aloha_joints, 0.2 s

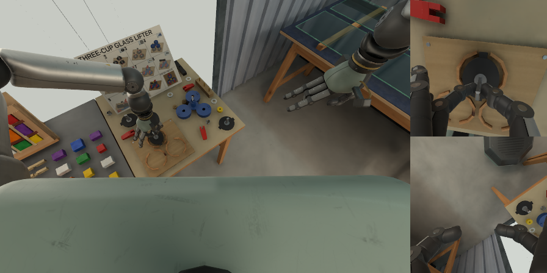R joints -19 129 17 127 -62 25 56, 410 -360 331, 0 0 -100, 0 100 0, 45, tips 0 -32 129, 23 101 131, 0 31 130, -23 101 131. L joints 91 39 -123 107 -64 -7 -78, 443 241 67, -6 8 -100, 58 -81 -10, 1, tips 0 11 144, 23 -83 144, 0 -8 146, -23 -78 145. Torso joints 883. Base. Camera 116 -1 728, 42 0 -91, -1 -100 0
[1.589, 0.681, -2.146, 1.863, -1.117, -0.122, -1.363, 0.01, 0.000, 0.011, 0.144, 0.023, -0.083, 0.144, 0.000, -0.008, 0.146, -0.023, -0.078, 0.145, -0.328, 2.253, 0.304, 2.220, -1.075, 0.436, 0.981, 0.36, 0.000, -0.032, 0.129, 0.023, 0.101, 0.131, 0.000, 0.031, 0.130, -0.023, 0.101, 0.131, 0.883, 0.000, 0.000, 0.000]

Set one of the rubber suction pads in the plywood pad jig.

[1.576, 0.669, -2.146, 1.840, -1.119, -0.112, -1.357, 0.00, 0.000, 0.002, 0.140, 0.023, -0.088, 0.140, 0.000, 0.004, 0.140, -0.023, -0.078, 0.145, -0.327, 2.252, 0.304, 2.220, -1.075, 0.436, 0.981, 0.36, 0.000, -0.032, 0.129, 0.023, 0.104, 0.128, 0.000, 0.031, 0.131, -0.023, 0.104, 0.128, 0.883, 0.000, 0.000, 0.000]
